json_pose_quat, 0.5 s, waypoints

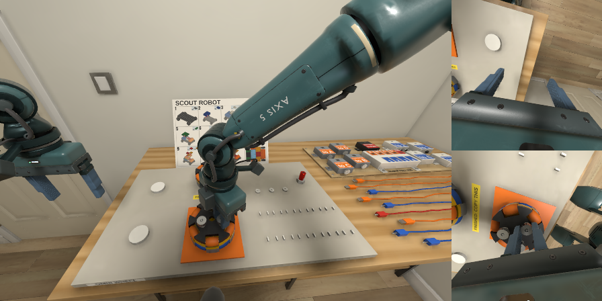R 344 -11 88, 0 0 -100, -85 -53 0, 22. L 384 323 158, 0 0 -100, -1 100 0, 90. Base. Head -4 32. Camera 118 -6 426, 84 -6 -53, -7 -100 0
{"right": {"position": [0.344, -0.011, 0.088], "rotation": [0.001, -0.874, 0.487, 0.002], "gripper": 0.022}, "left": {"position": [0.384, 0.323, 0.158], "rotation": [0.002, -0.006, 1.000, 0.001], "gripper": 0.090}, "base": [0.000, 0.000, 0.000], "head": [-0.069, 0.561]}

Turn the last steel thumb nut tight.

{"right": {"rotation": [0.000, -0.921, 0.389, 0.001], "gripper": 0.037}, "head": [-0.067, 0.564]}
